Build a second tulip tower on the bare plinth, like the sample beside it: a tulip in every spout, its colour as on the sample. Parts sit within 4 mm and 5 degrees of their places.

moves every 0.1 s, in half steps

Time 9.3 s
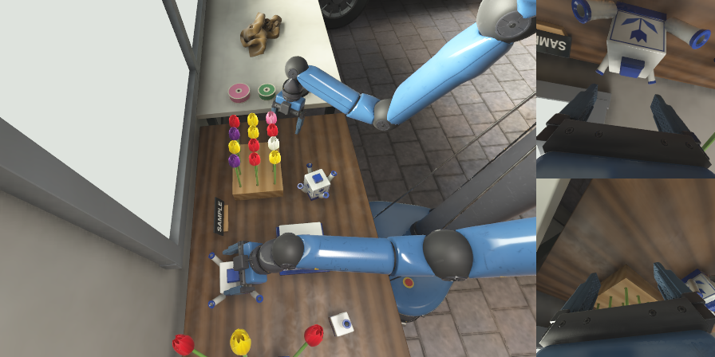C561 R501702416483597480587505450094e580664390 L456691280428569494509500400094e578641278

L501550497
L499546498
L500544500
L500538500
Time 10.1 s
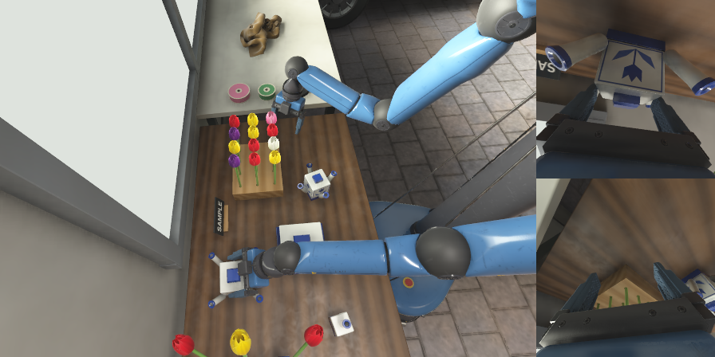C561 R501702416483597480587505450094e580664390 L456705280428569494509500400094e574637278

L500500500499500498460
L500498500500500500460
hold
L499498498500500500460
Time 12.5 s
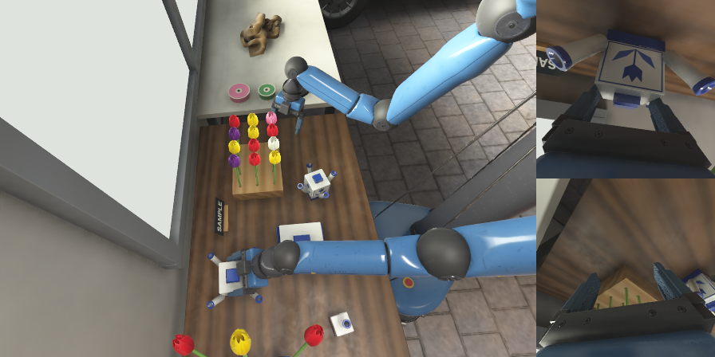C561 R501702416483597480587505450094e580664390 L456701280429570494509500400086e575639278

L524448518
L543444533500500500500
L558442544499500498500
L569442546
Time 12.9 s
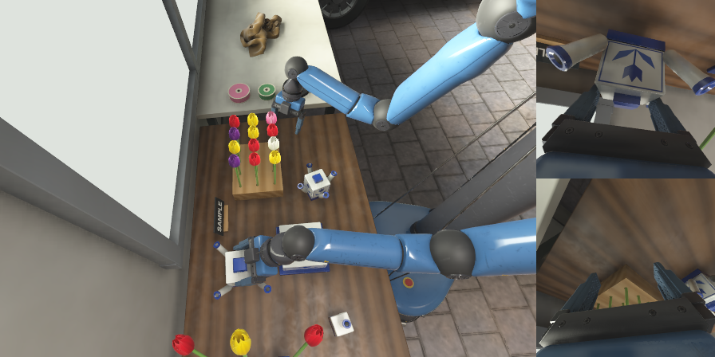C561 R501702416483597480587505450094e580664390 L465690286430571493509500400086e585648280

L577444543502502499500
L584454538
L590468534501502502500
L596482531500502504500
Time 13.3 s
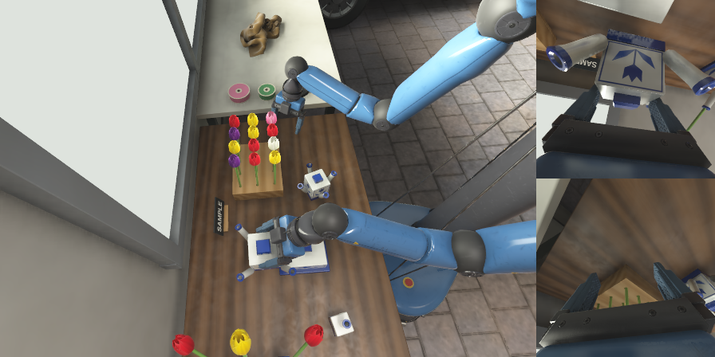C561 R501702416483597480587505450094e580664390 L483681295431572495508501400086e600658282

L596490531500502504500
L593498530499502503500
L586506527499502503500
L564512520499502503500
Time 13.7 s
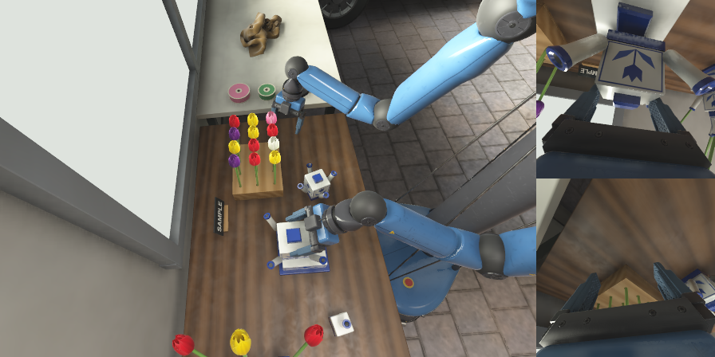C561 R501702416483597480587505450094e580664390 L503680302429570496506500400086e617665282

L539514513499502503500
L520508507
hold
hold
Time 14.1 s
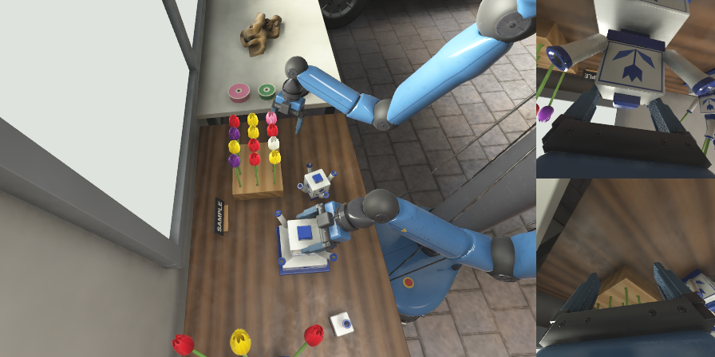C561 R501702416483597480587505450094e580664390 L508683304428570496505500400086e622666281

L500498500
hold
L500504500
L501510502
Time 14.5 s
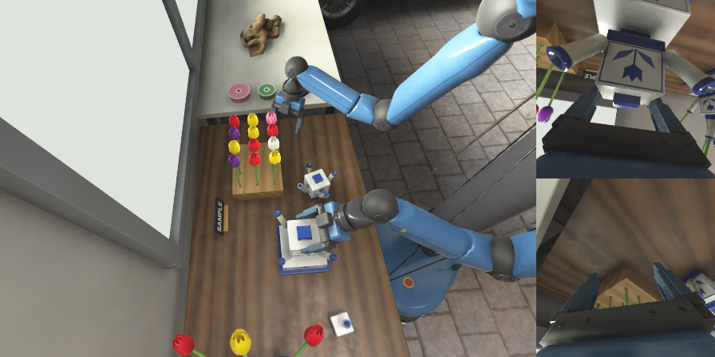C561 R501702416483597480587505450094e580664390 L508683304428570496505500400086e622666281

L503514501
L503514501
L503512501
L503512501502500499500
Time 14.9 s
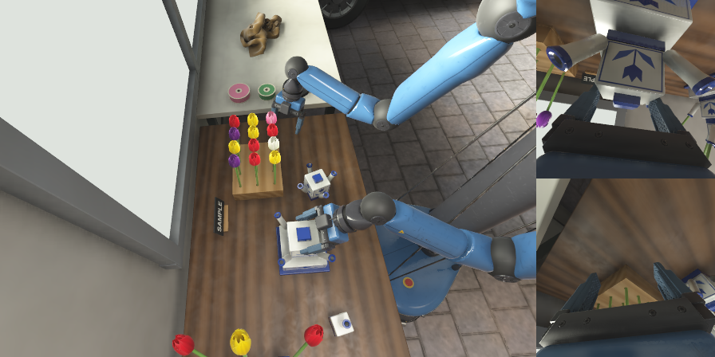C561 R501702416483597480587505450094e580664390 L508687304428570496505500400086e623667280

L502514499
L502514499
hold
hold
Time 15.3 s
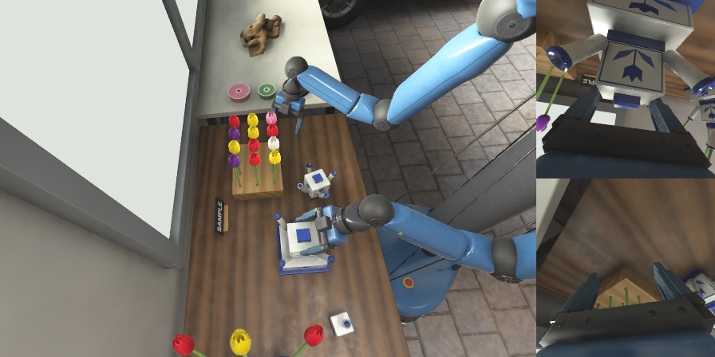C561 R501702416483597480587505450094e580664390 L508690304428570496505500400086e624667280

hold
L500502500500500500510
hold
hold
hold
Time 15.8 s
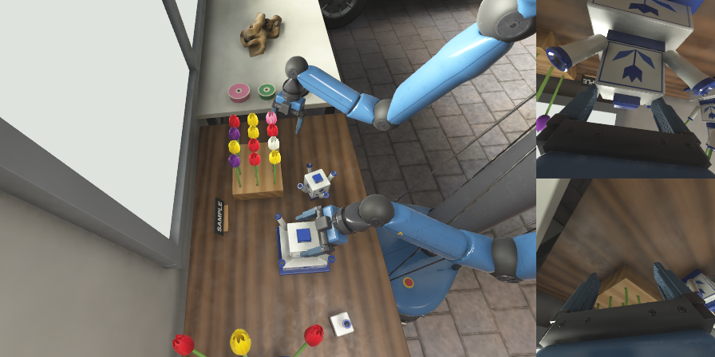C561 R501702416483597480587505450094e580664390 L508690304428570496505500400094e624667280

L500496500
L500476500
L500454500
L503450501500502500500
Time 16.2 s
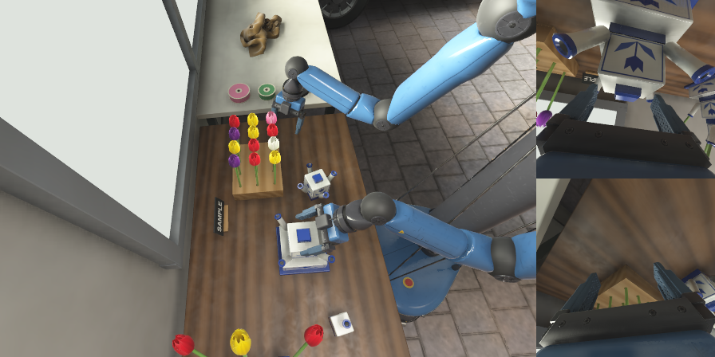C561 R501702416483597480587505450094e580664390 L508685304428570496505500400094e622667281

L501458504500504500500
L502470512499510498500
L507482523499518498500
L511490534499526498500
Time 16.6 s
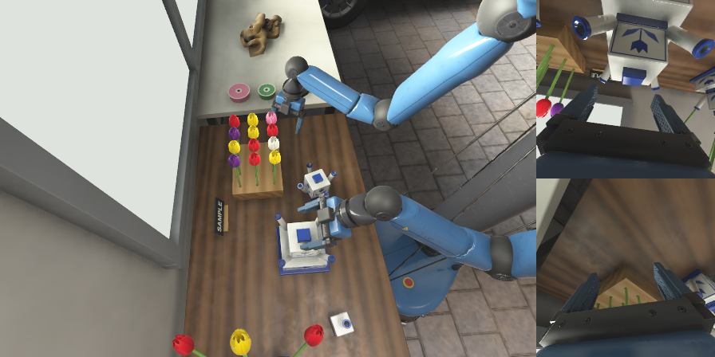C561 R501702416483597480587505450094e580664390 L509678307429570502497500400094e621666281

L516494541497532497500
L517494545497536497500
L518494547497538497484
L516496545499538496500
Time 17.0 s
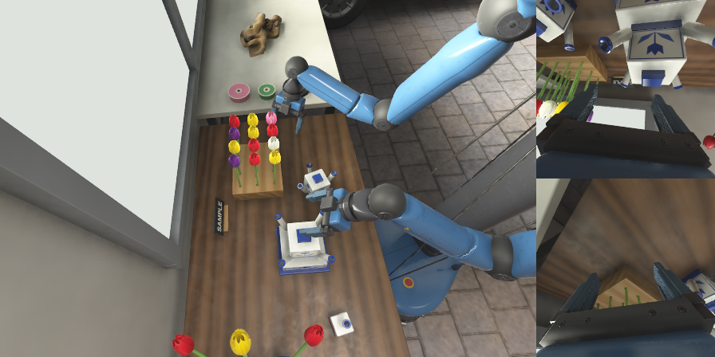C561 R501702416483597480587505450094e580664390 L512677316433572519471498404094e621666281

L517496545499536496500
L519498542497536497500
L517498545497536497500
L519502544499536496500
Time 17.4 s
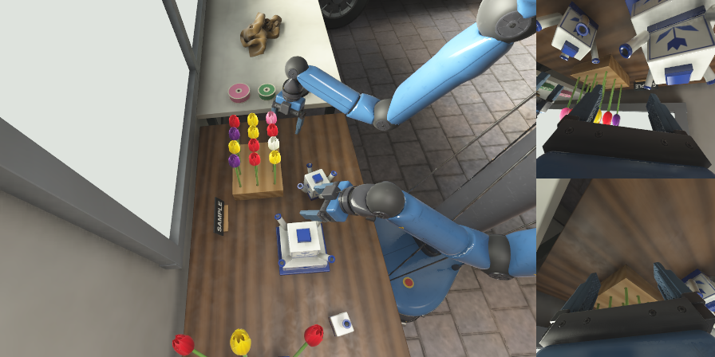C561 R501702416483597480587505450094e580664390 L516677326442574534446497416078e619666282

L522508545499536496500
L524520551498536494500
L525528554498536494500
L526532556499536496500
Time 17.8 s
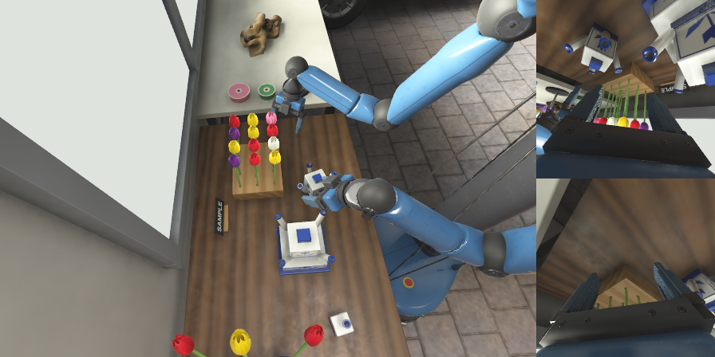C561 R501702416483597480587505450094e580664390 L521681337456577547425498434078e616665283

L526532556499538496500
L525534554499536496500
L527534552497534497500
L522534541497528499500
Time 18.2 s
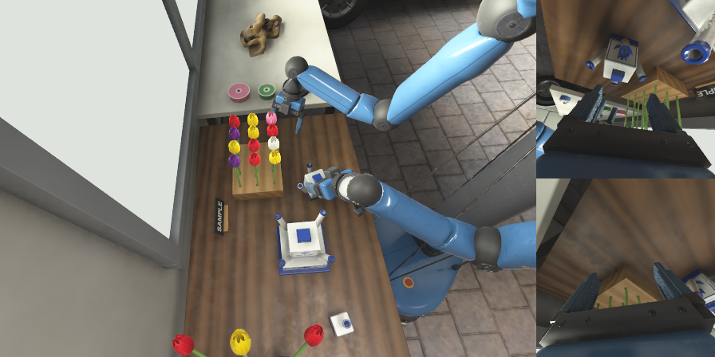C561 R501702416483597480587505450094e580664390 L526688350473578556410499457078e613663286

L515530528499520498500
L508516514
L501504504
L500500500500500500500
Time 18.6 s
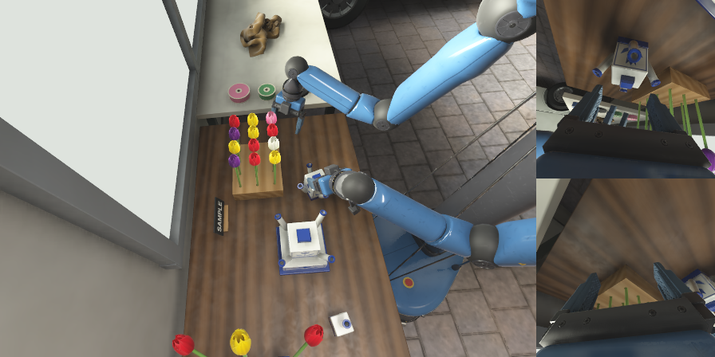C561 R501702416483597480587505450094e580664390 L528692354478579558406500465078e612663287

hold
L499502498
L499522498
L500542500
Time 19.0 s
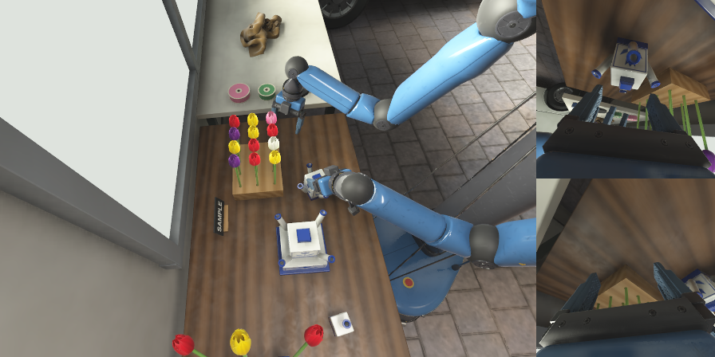C561 R501702416483597480587505450094e580664390 L528695354479579558406500465078e612663287

L500550500
L500548500
L502544499
L502536499
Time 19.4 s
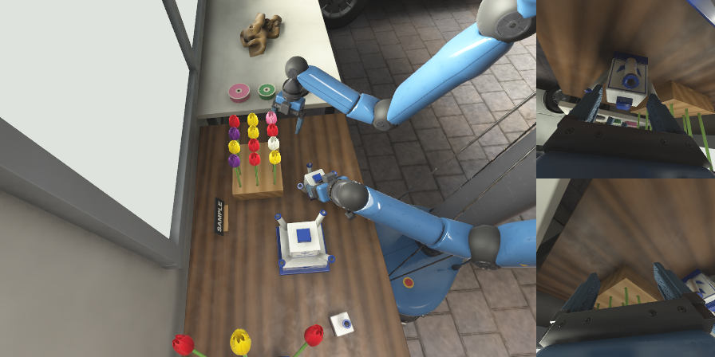C561 R501702416483597480587505450094e580664390 L528705354479579558406500465078e614663287

L502522499
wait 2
L500498500500500500460
L500498500500500500460
L500498500500500500460
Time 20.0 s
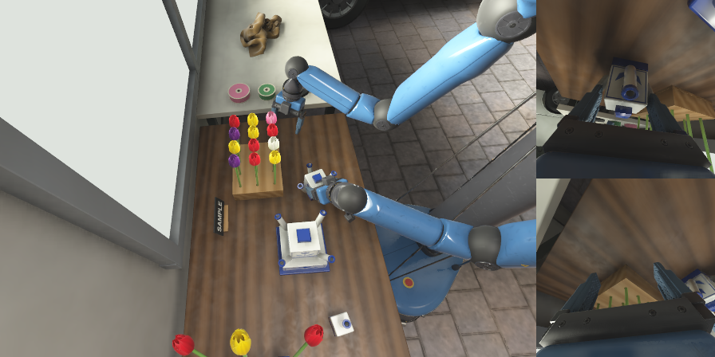C561 R501702416483597480587505450094e580664390 L528708354479579558406500465078e614663287

hold
L500500500
hold
hold
L500500500500500500460
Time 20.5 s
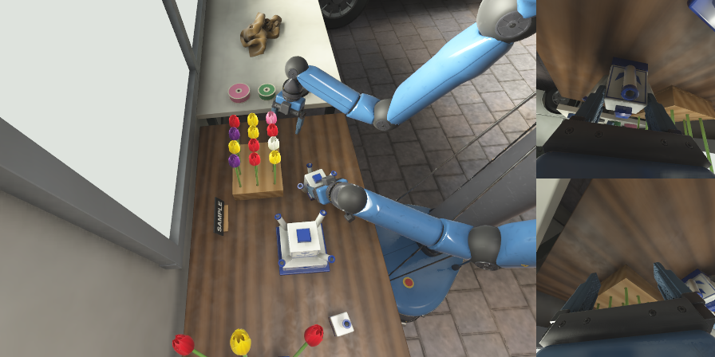C561 R501702416483597480587505450094e580664390 L528708354479579558406500465068e614663287

L500500500500500500490
L500500500500500500490
L500500500500500500490
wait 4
L500480500
L499458498500498500500
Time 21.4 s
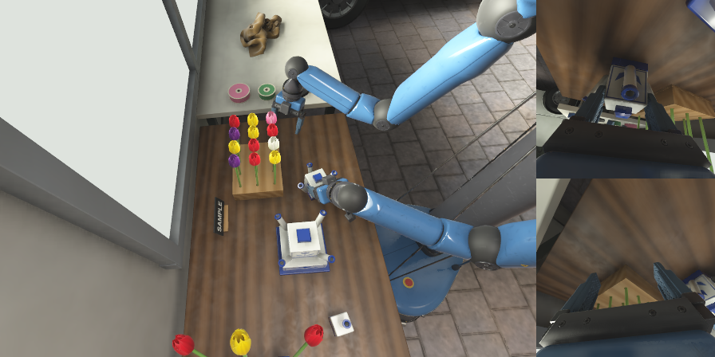C561 R501702416483597480587505450094e580664390 L528705353479579557406500465068e614663287

L494444490501490502500
L489440478501482502500
L487432466502472499500
L481426458502466499500
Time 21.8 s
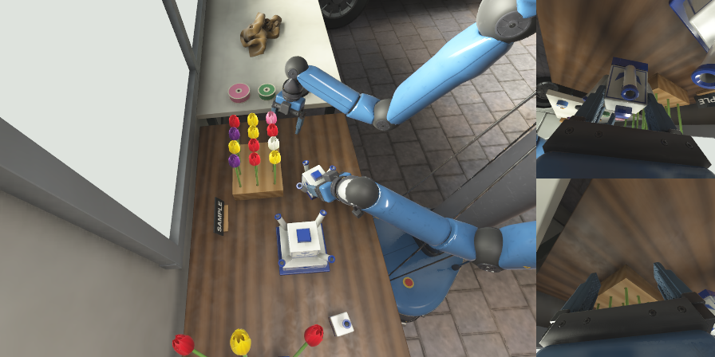C561 R501702416483597480587505450094e580664390 L526692348470579553413500450068e615664286

L479426457501464502500
L479428457501462502500
L480426454501462502500
L480424454501464502500
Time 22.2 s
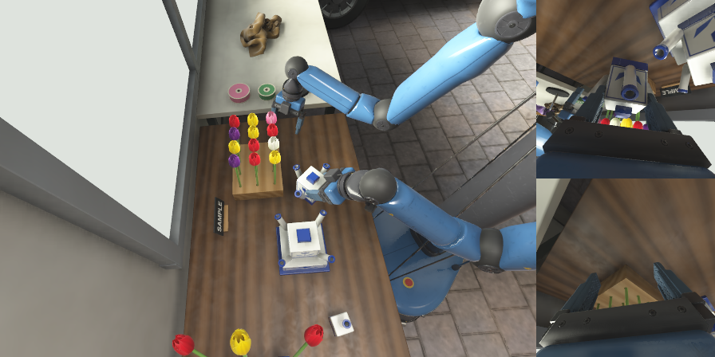C561 R501702416483597480587505450094e580664390 L522676338455579542431499428068e615664285

L480424454501464502500
L481432452501462502500
L484450448503462501500
L488468447503464501500
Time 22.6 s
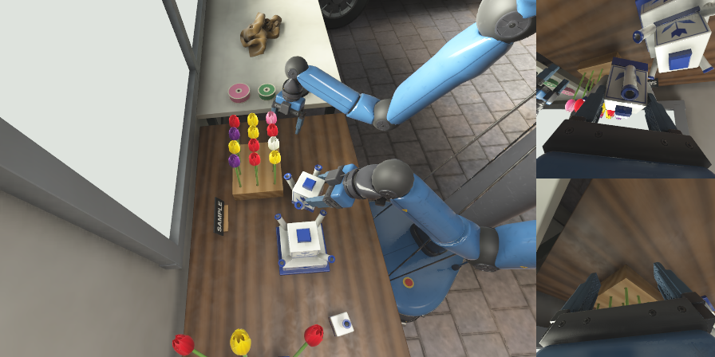C561 R501702416483597480587505450094e580664390 L518664327445579528454500411068e612663286

L490482446501464502500
L492490445500462500500
L492494445500462500500
L492496445500464500500
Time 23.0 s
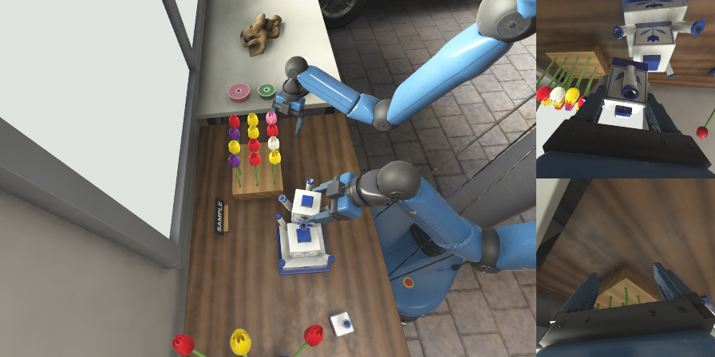C561 R501702416483597480587505450094e580664390 L516662314439579512481500402068e612663285

L492500447500464500500
L494504451500466500500
L496508463500476500500
L499510477501484502500
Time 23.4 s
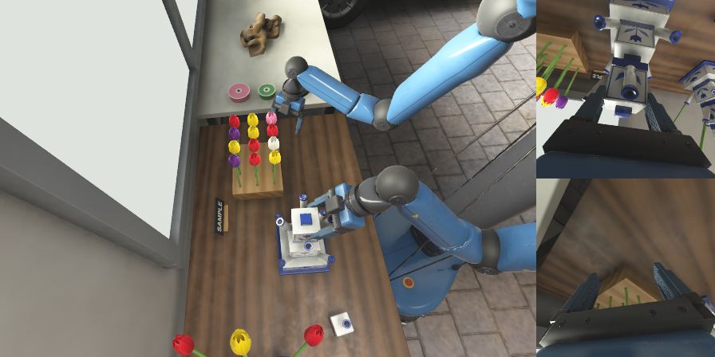C561 R501702416483597480587505450094e580664390 L515664305439579498503500400068e612663284

L500506489
hold
L502498499
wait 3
L500504500
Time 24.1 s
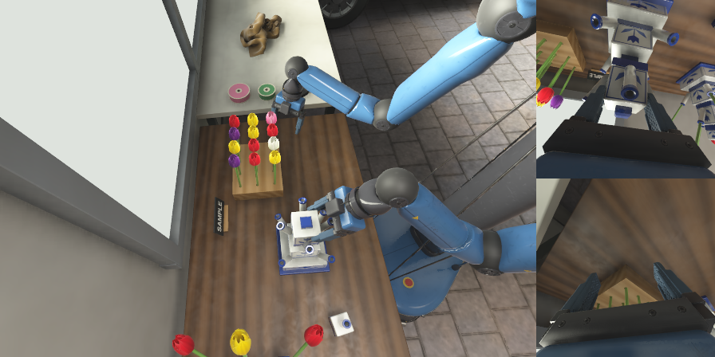C561 R501702416483597480587505450094e580664390 L515665304439579497505500400068e613664284

L499510503
L501514502
L501514502
L500514500
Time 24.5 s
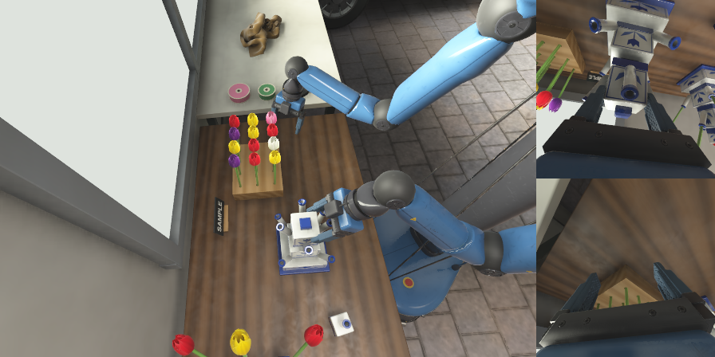C561 R501702416483597480587505450094e580664390 L514668304439579497505500400068e615664283

L502514499
L502514499
L502512499
L500506500
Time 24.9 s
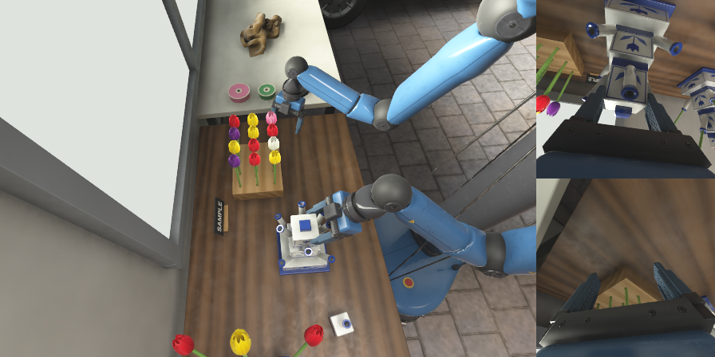C561 R501702416483597480587505450094e580664390 L515672304439579497505500400068e616665283

L500500500
hold
L500500500500500500500
L500502500499500498510
hold
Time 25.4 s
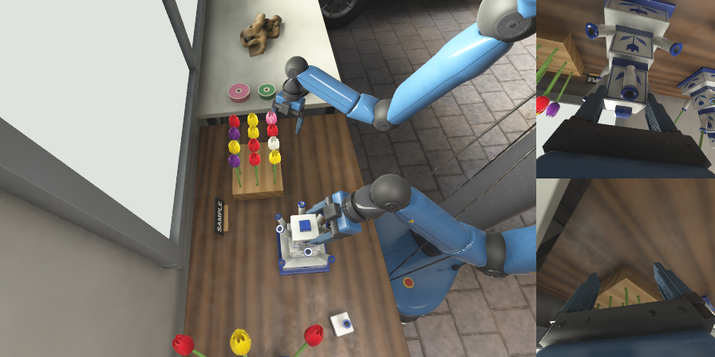C561 R501702416483597480587505450094e580664390 L514672304439579497505500400068e616665283

L502502499500500500500
hold
L500494500
L500476500
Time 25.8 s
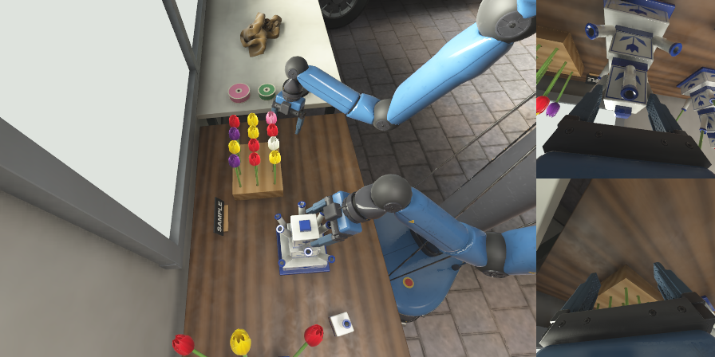C561 R501702416483597480587505450094e580664390 L515671304439579497505500400078e616665283

L500456500
L500452500
L503458497
L512470480500498500500
